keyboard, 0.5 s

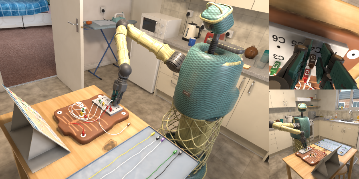R -38 765 1090, -19 96 -21, 73 -1 -68, 19. Base. Camera 846, 6 51 86, 99 -12 0

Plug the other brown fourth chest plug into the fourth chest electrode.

> d4 r35 s1 i3 q1 l2
